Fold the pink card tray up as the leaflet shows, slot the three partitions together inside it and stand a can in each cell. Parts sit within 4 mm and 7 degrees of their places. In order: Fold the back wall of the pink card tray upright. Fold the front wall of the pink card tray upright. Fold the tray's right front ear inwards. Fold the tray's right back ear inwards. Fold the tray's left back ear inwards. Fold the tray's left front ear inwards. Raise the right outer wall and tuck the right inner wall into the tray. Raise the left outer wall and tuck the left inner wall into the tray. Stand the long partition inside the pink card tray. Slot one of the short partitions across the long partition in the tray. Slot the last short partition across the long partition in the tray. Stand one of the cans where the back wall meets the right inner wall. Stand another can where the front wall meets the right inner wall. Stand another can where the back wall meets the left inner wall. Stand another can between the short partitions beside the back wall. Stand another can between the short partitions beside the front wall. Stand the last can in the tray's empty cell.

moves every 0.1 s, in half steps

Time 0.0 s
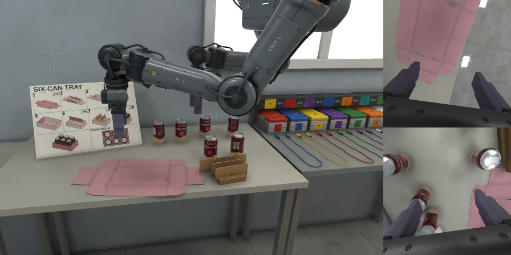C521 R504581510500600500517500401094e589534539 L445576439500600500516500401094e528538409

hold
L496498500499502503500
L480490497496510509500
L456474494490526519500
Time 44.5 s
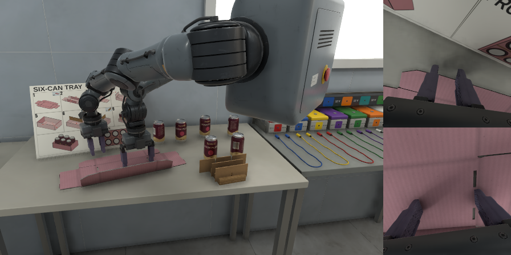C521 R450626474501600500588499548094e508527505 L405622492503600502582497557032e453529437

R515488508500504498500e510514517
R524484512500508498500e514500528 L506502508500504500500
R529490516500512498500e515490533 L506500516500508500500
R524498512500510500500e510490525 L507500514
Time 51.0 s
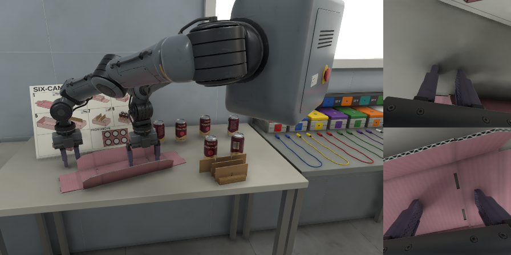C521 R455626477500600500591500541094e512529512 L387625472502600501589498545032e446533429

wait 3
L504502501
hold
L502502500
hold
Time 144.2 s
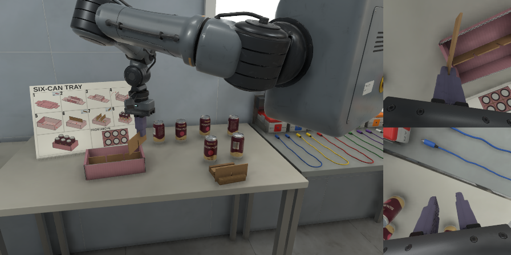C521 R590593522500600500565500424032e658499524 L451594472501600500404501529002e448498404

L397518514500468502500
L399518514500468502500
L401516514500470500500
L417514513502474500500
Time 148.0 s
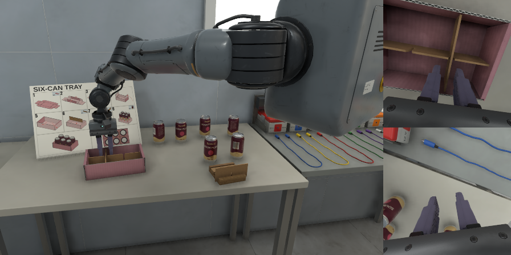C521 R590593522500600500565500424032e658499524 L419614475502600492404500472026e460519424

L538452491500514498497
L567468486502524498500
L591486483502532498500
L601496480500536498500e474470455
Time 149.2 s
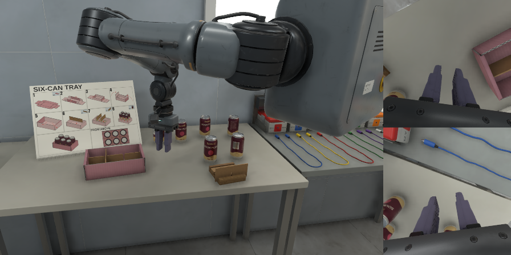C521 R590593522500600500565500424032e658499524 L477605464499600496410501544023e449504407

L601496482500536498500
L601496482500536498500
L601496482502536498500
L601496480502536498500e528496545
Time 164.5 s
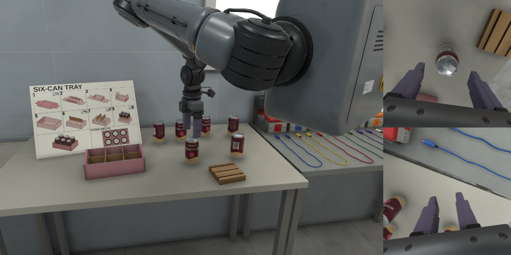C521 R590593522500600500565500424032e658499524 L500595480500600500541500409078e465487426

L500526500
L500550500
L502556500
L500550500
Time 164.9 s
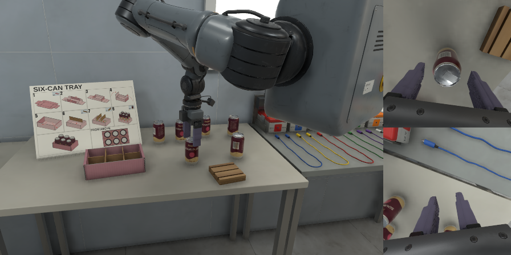C521 R590593522500600500565500424032e658499524 L500605480500600500541500409078e466493428

L500536500
L500522500500500500466
L498512500
L500506500e506496504
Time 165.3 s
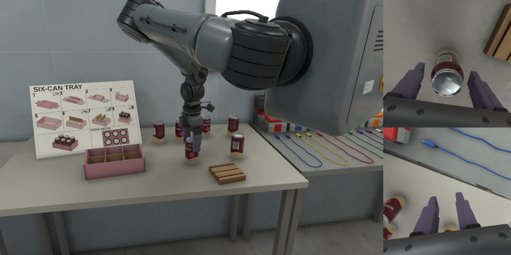C521 R590593522500600500565500424032e658499524 L500609480500600500541500409078e466497430

Le504494502
hold
hold
hold
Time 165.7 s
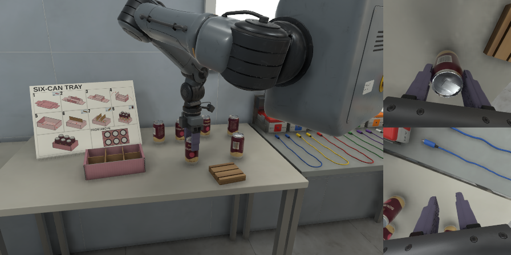C521 R590593522500600500565500424032e658499524 L500609480500600500541500409052e467496430

hold
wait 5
L486478495
L466454491500498500500
L440444486
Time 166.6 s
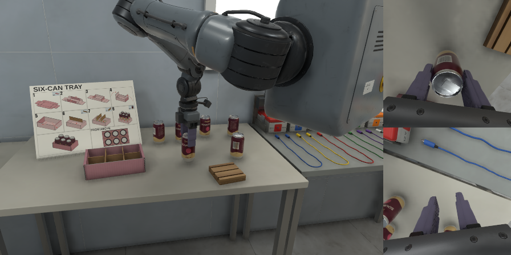C521 R590593522500600500565500424032e658499524 L495603479500600500542500409052e464493427

L423444479500496500500
L415446475
L411450477500496500500
L407464477500496500500e468486443
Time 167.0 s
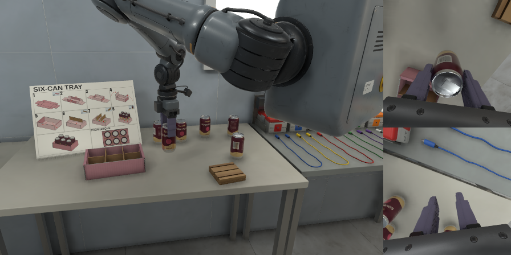C521 R590593522500600500565500424032e658499524 L476592474500600500545500411052e457485414

L403478474500496500500e466504445
L401490474500496502500e470512451
L401496474500496502500e472522455
L401498474500496500500e476520457
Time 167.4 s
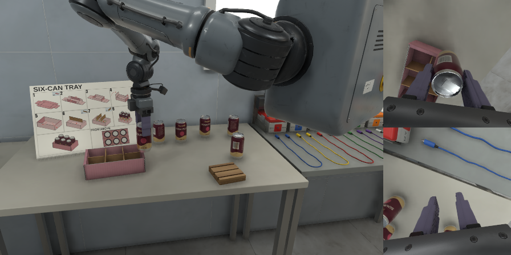C521 R590593522500600500565500424032e658499524 L454590468500600500547500412052e450487402

L399498472500496500500e483514467
L399498474500496500500e483520469
L401498474500496500500e487520478
L403498474500496502500
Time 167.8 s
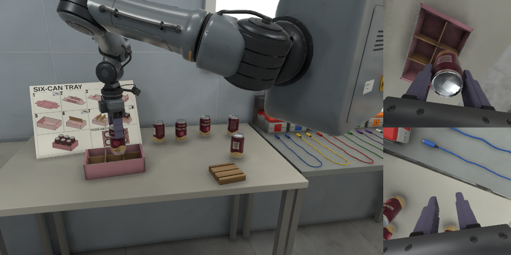C521 R590593522500600500565500424032e658499524 L431590462501600500550500413052e446491395

L405498475500496502500
L421498479500496500500
L440498486
L468498493500498502500
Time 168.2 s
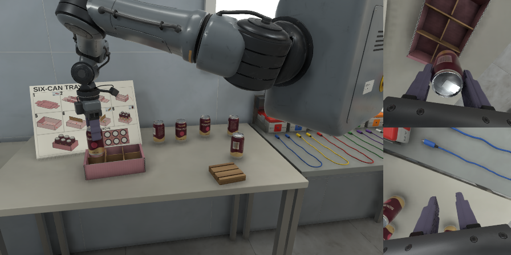C521 R590593522500600500565500424032e658499524 L416590458501600500552500415052e446493395

hold
hold
hold
L498526502
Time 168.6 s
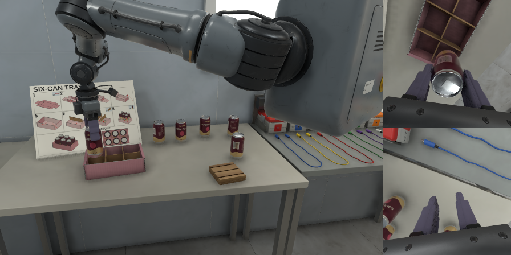C521 R590593522500600500565500424032e658499524 L415590458500600500552500415052e445493395

L498554502500502500500
L500568500
L500564502
L500552500
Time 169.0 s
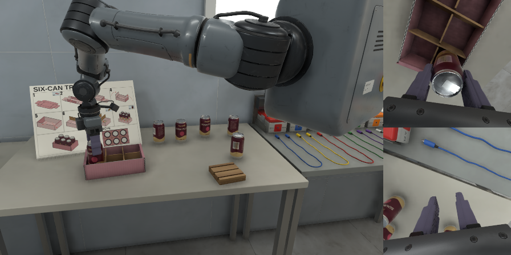C521 R590593522500600500565500424032e658499524 L415603458500600500552500414052e445501398

L500540500500500500512
L498522500
hold
L500502500
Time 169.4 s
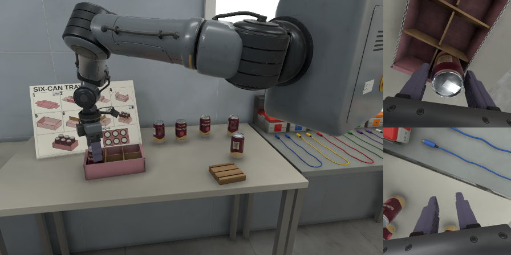C521 R590593522500600500565500424032e658499524 L415609458500600500552500414064e445504399

hold
hold
hold
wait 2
L500470500
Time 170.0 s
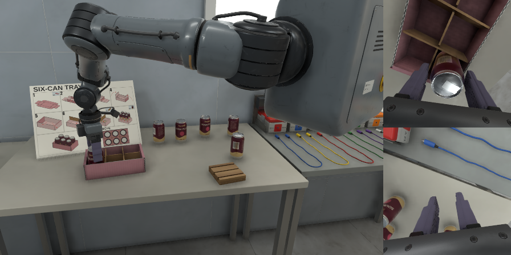C521 R590593522500600500565500424032e658499524 L415608458500600500552500414064e445504399

L508444502500498500514
L534440509500490500500
L565456516500480500500
L589476523500474500500
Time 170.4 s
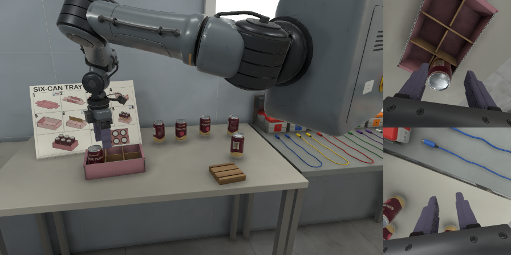C521 R590593522500600500565500424032e658499524 L425597461500600500560500420072e445497396

L599492528500472500500
L605498528500472498500
L605498528500470498500
L603498526500470500500
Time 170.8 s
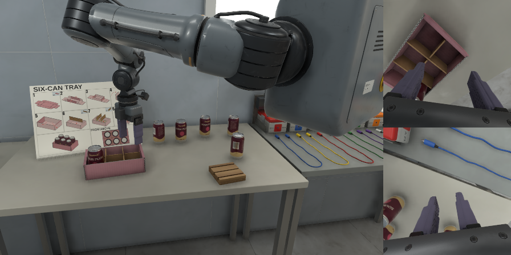C521 R590593522500600500565500424032e658499524 L448596467500600500577500436078e446498398

L605500528500470500500e515502539
L605500528500470500500e518502545
L605498528500470498500e520506547
L603498526500470498500e522506547
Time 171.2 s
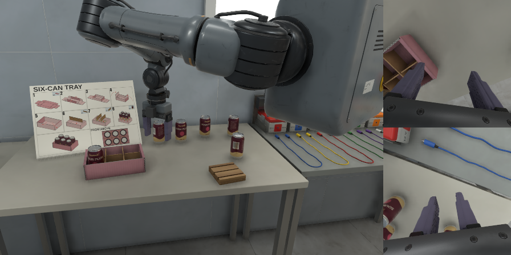C521 R590593522500600500565500424032e658499524 L472596473500600500589500455078e449498407

L603498528500470500500e532498557
L605500528500470500500e540488561
L605498528500470498500
L603498528500470498500
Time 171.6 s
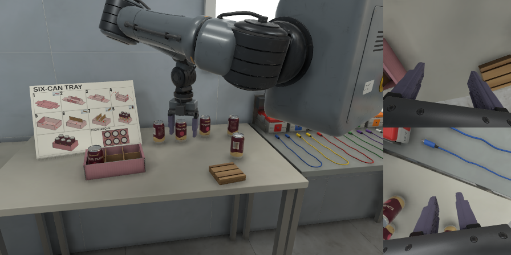C521 R590593522500600500565500424032e658499524 L492596478500600500596500474078e457498420

L605498528500470500500e556490564
L605500528500468500500e566486566
L605498528500470500500
L603498528500470500500e566502556
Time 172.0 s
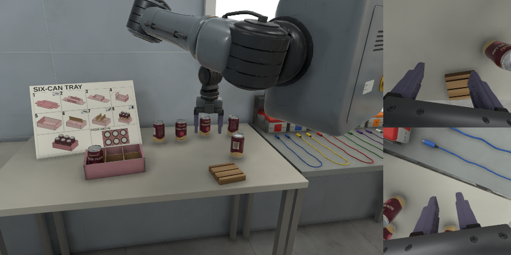C521 R590593522500600500565500424032e658499524 L518595485500600500600500499078e470497434

L603498528500470500500e576494555
L603498528500470500500e578502551
L601498526500470500500e574512545
L585498523500476498500e563514534
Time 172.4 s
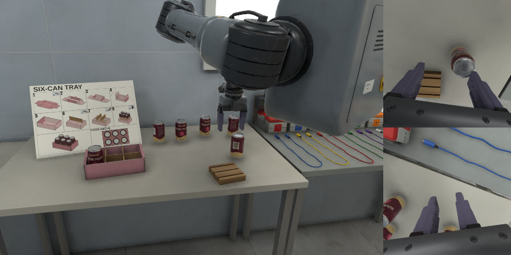C521 R590593522500600500565500424032e658499524 L541595491500600500598500522078e487498445

L563500516500482498500
L532500509502490500500
L510500502
L498500500500500500500
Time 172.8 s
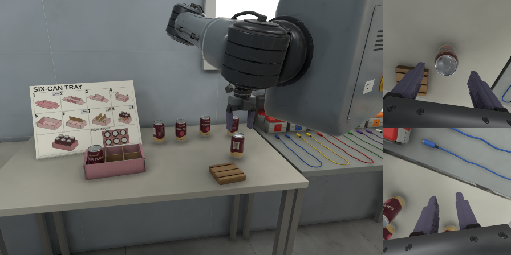C521 R590593522500600500565500424032e658499524 L547595493500600500596500528078e494499449

hold
L500504500
L500524500
L498548500
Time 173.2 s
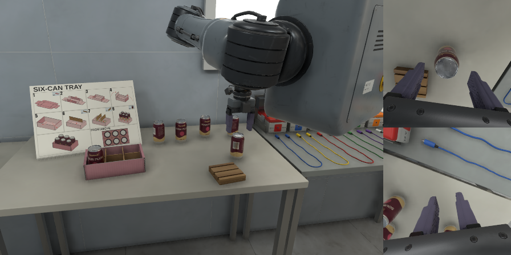C521 R590593522500600500565500424032e658499524 L547598493500600500596500528078e494501449

L498556500
L500550500
L500536500
L500522500500500500466
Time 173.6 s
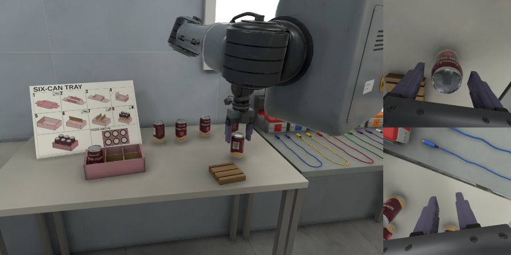C521 R590593522500600500565500424032e658499524 L547608493500600500596500528078e495507450

L500510502
L500504500
L500502500
hold
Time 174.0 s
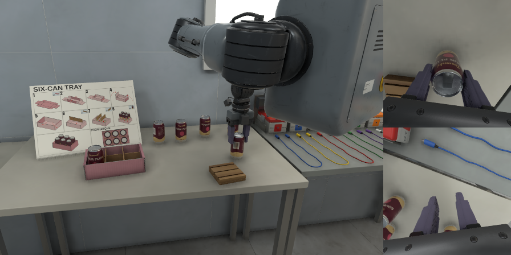C521 R590593522500600500565500424032e658499524 L547609493500600500596500528052e496508450

hold
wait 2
L478484497
L454468492500500500490
L426464491
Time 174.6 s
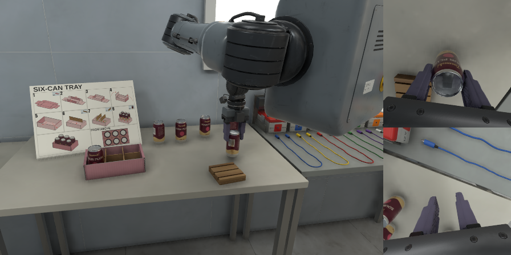C521 R590593522500600500565500424032e658499524 L540605492500600500596500528052e491506448

L408470489
L400474486
L401474484
L401474484e440470452
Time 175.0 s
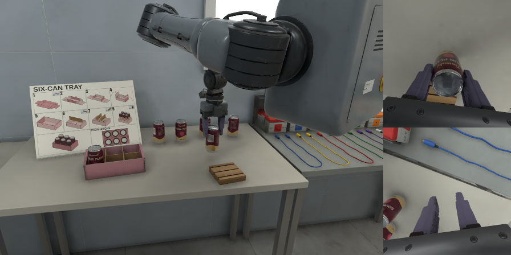C521 R590593522500600500565500424032e658499524 L521600489500600500596500528052e476500439

L398476486e448470452
L398476486e450474450
L398476486
L398476486
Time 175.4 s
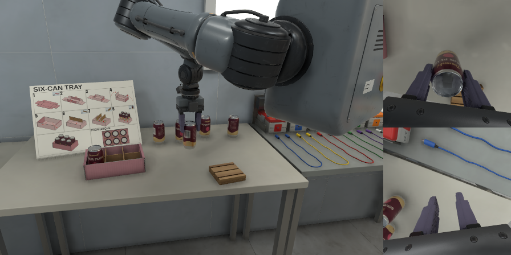C521 R590593522500600500565500424032e658499524 L498595486500600500596500528052e464495428

L398476486
L398476486
L398478486
L398478486
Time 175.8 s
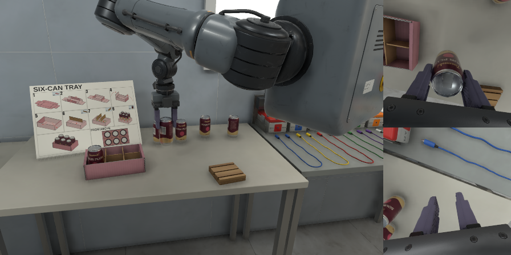C521 R590593522500600500565500424032e658499524 L473589482500600500596500528052e457492417

L399478484
L398480486e485484467
L398480486e491486476
L398480486e493490480
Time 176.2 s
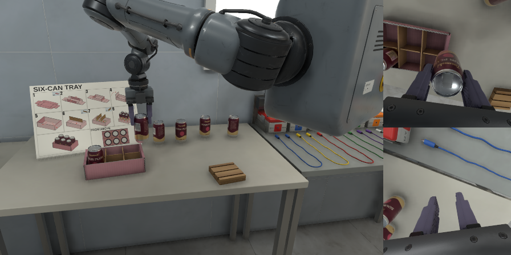C521 R590593522500600500565500424032e658499524 L450585479501600500596500528052e453489410

L399480484
L398480486
L398480486
L398482486
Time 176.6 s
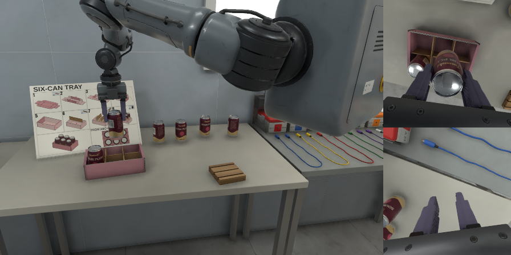C521 R590593522500600500565500424032e658499524 L427581476501600500596500528052e453489409

L402484486
L418490489
L438494494
L466496497e504516512
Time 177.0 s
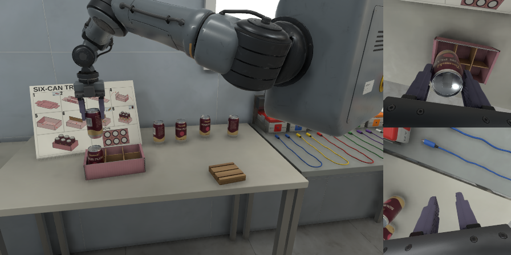C521 R590593522500600500565500424032e658499524 L412579474500600500596500528052e454492414

hold
hold
hold
L500528498500498500500
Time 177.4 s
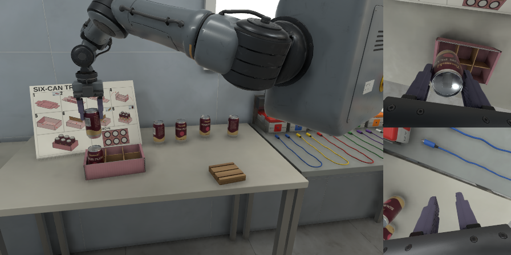C521 R590593522500600500565500424032e658499524 L411579473500600500596500528052e454493414

L500560496
L502578496500498500500
L502576498e492552500
L500576498e498558504
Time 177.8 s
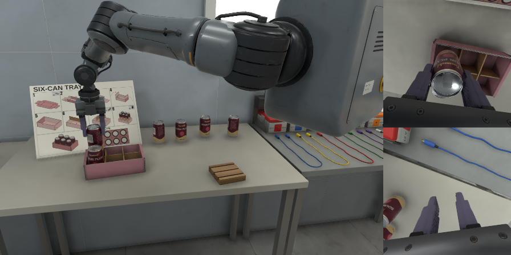C521 R590593522500600500565500424032e658499524 L411596473500600500596500529052e453502414

L500574498
L500558502
L500542502500500500512e506536510
L498522500e504524504
